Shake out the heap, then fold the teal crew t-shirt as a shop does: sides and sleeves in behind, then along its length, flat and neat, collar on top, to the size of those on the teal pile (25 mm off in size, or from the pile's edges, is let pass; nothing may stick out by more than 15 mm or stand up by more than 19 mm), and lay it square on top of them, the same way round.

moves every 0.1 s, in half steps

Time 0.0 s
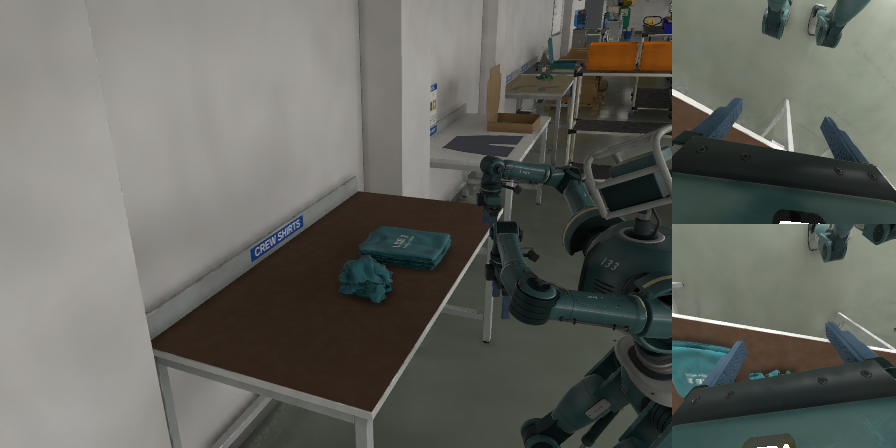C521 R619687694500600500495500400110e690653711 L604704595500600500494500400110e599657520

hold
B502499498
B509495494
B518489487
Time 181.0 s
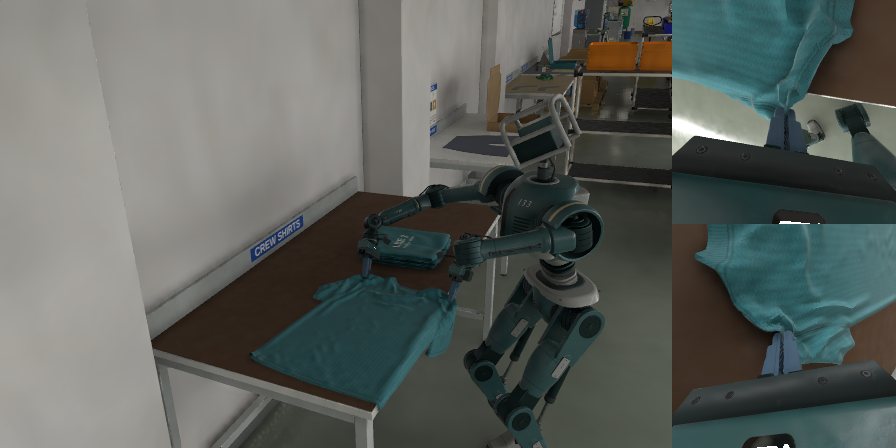C521 R517755748482580443454442433002e595695806 L591756699468592476552538576003e592683642

R517504526506498494500 L515502526504502501500
R516504524504496493500 L516502524504502499500
R510502516502498494500 L510502516
R505500506 L505500506
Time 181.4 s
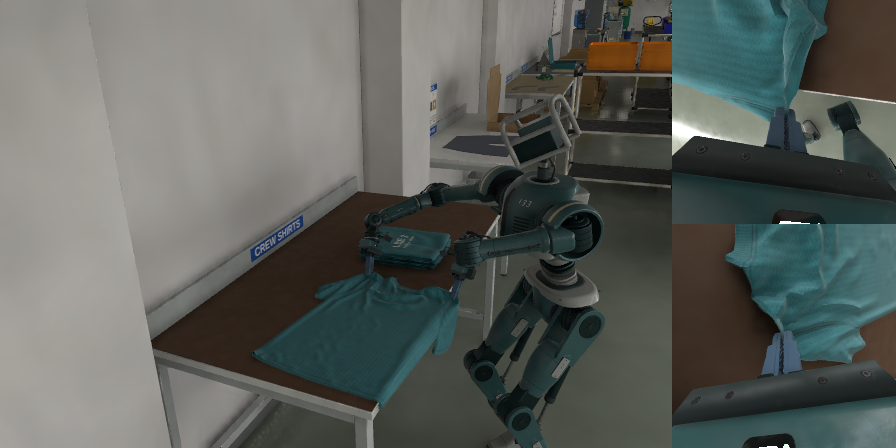C521 R520756753487583445453446430003e596694808 L594756703467592478553537577003e593684645

hold
hold
hold
hold
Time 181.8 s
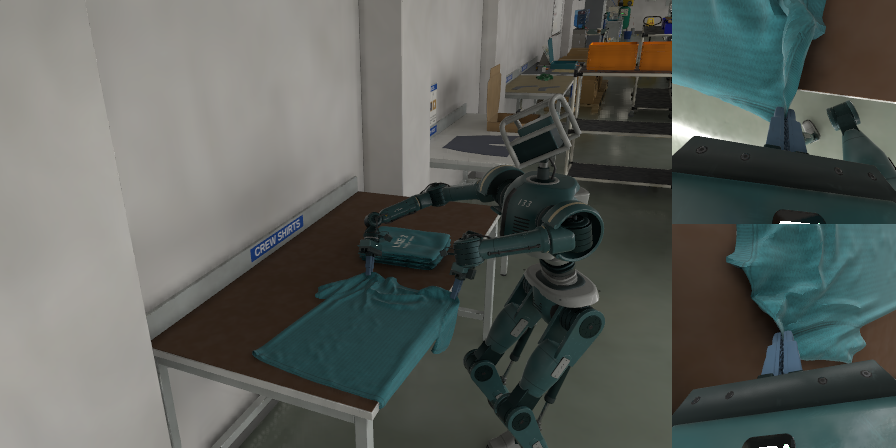C521 R521756753487583445452446430003e597693808 L594756703467592478553537577003e593684646

hold
hold
hold
hold
hold
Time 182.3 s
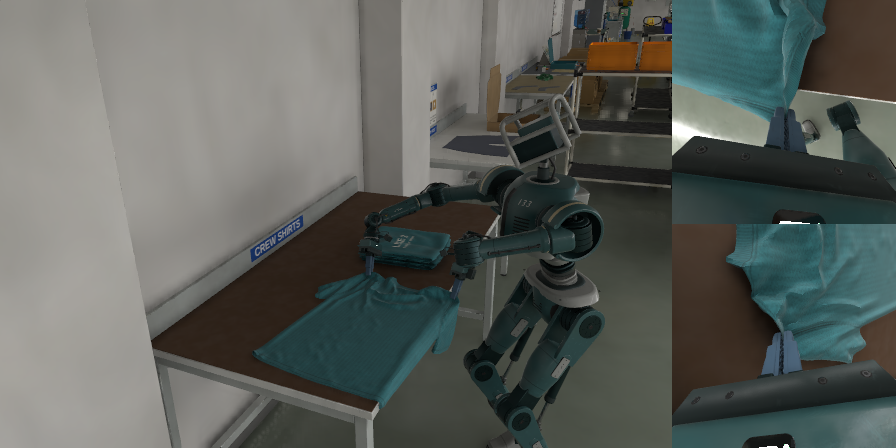C521 R521756753487583445452446430003e597693808 L594756703467592478553537577003e593684645

hold
hold
hold
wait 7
R500498500500500500510 L500500500500500500509
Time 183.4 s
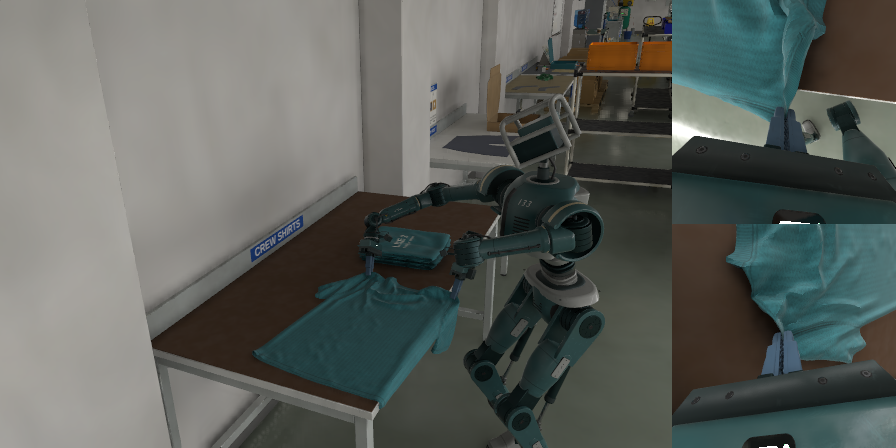C521 R521756753487583445452446430003e597693808 L594756703467592478553537577003e593684645

R500494500500500500521 L500498500500500500521
R500492500
R499490502500500500514 L500494500500500500514
R502480507 L503480503
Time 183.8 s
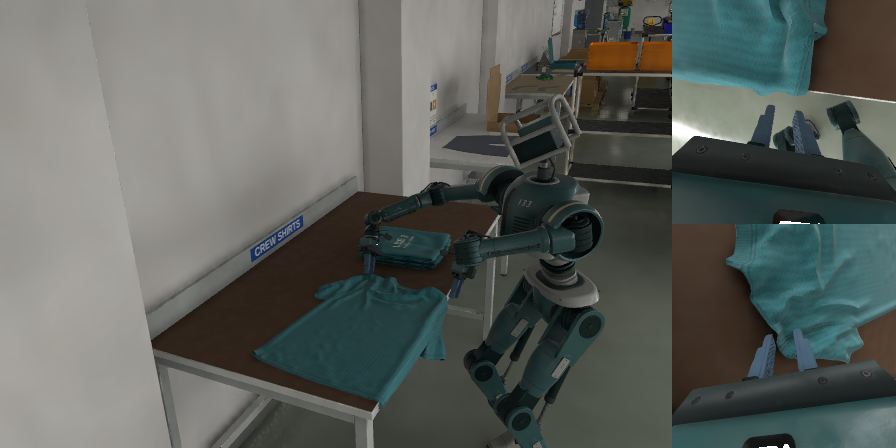C521 R521754753487583445452446430026e597693808 L594755703467592478553537577027e593684645

R504468514 L506466508
R505462516 L510460509
R503462518500498500504 L510460509500500500504
R503462518 L510460509
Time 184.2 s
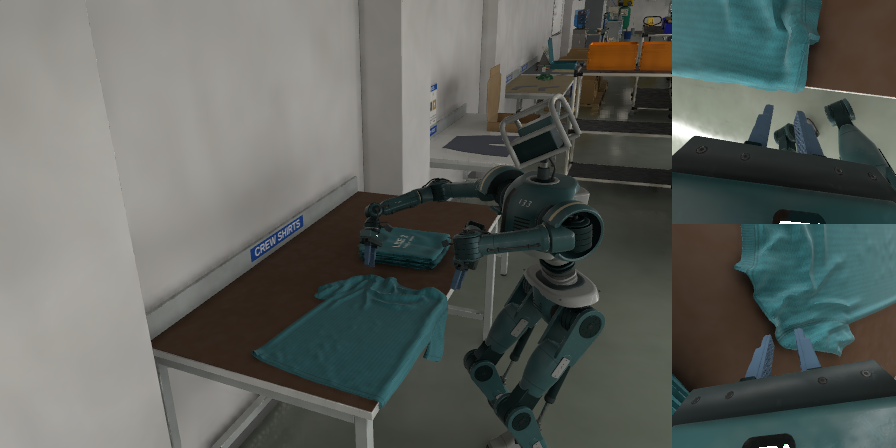C521 R521746756487583445453446430030e598690811 L596747705467592479553536577031e592680647

R504462514503500499500 L505460504
R508464500513508493500 L490460480504504493500
R509466486524514489505 L473460454509508484505
R507464479529518488500e476472488 L463462438510510480500
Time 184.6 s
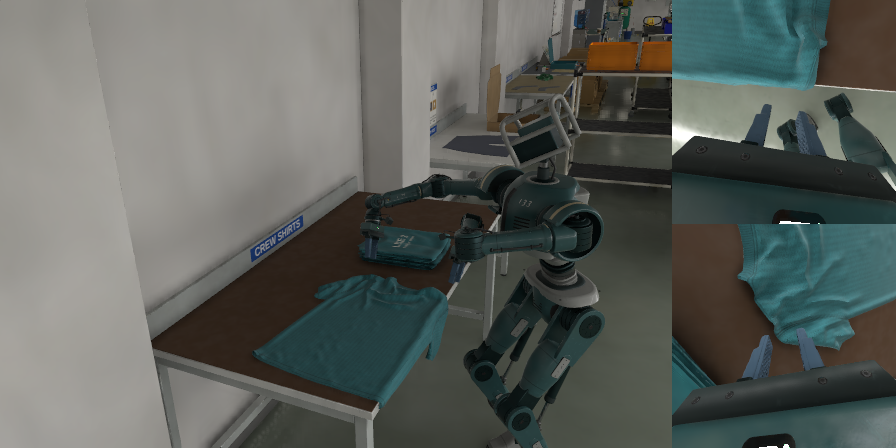C521 R523739756488588453447455428035e598686812 L594739701472594483557531576036e591676638

R507462479531518489503 L463462438510512480503
R506462481531518489500 L464462441509512480500
R506462481529518486503 L464462441508512482503
R508462482529518486500 L463462438510510482500
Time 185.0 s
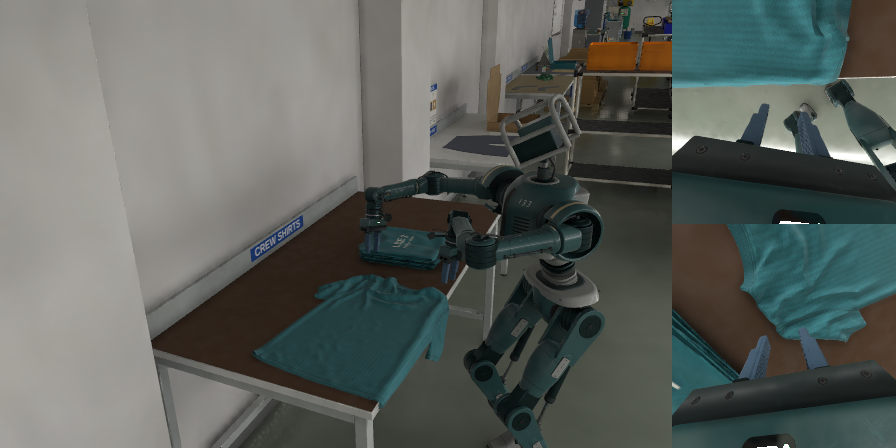C521 R524730751493597478433479429041e591681807 L585730687486599492568515572042e594672618

R508462482529516488500 L465462439510510480503
R509460480531516489500 L465460439509512480500
R509462480529518488500 L465462439508512482500
R508474475517522493500 L464474428506518489500
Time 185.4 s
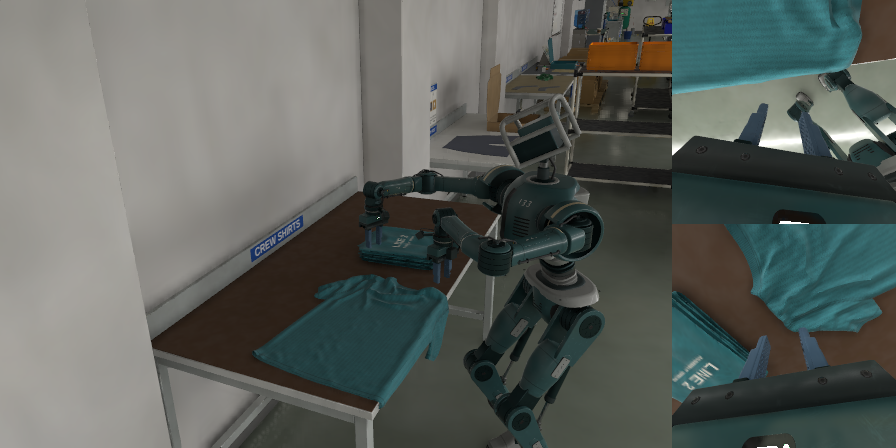C521 R526722748499600497424497435041e583677798 L578722675498600499574502567045e600670603

R506486473505526497503 L464486415501524496500
R507492471501526498500 L466492410500528500500
R508492469500526500500 L466492410500530500500
R508494469500528500500 L464494409498530499500
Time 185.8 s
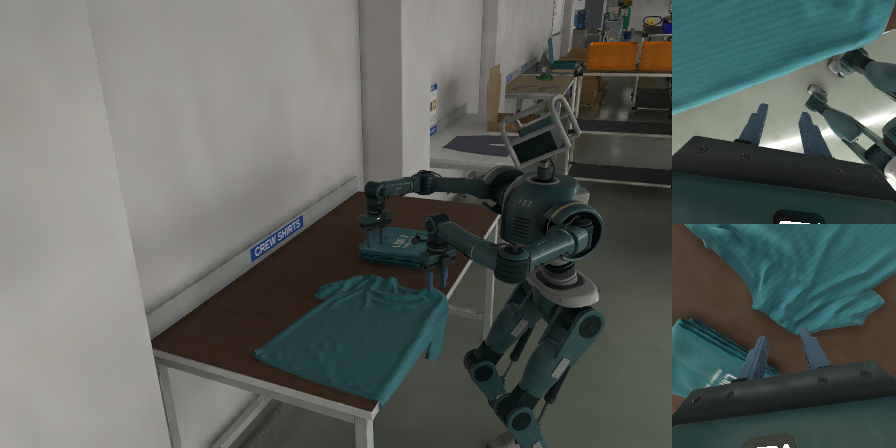C521 R527720740500600500412500453044e580676794 L570720654500600501587500549045e608670591

R506492468500528500500 L464494409498530499500
R505492470498526499500 L464492409500530500500
R508492469498526499500 L464492407500528500500
R508494469500528500500 L466492410500528500500
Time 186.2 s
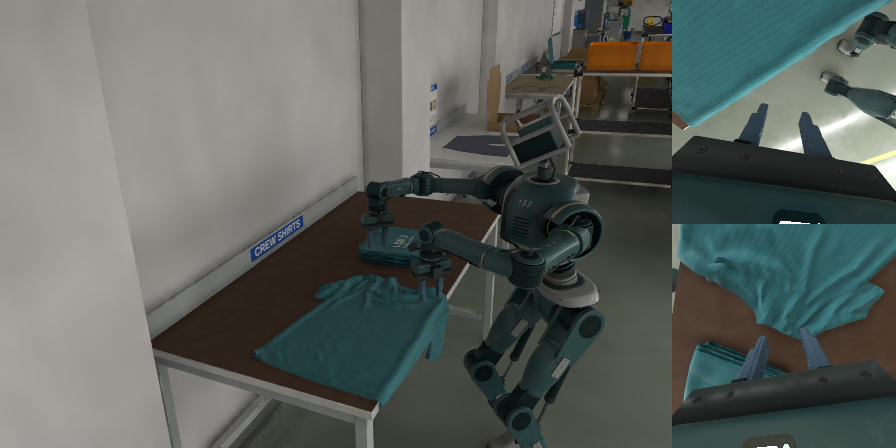C521 R528718735500600500405500469044e578676790 L563718637500600501595500532045e616669583

R508492469500528500500 L465492411499530502500
R505492470500526500500 L465492411497530501500
R505492472500524500500 L468494415498528499500
R503496482500516500500 L479496445
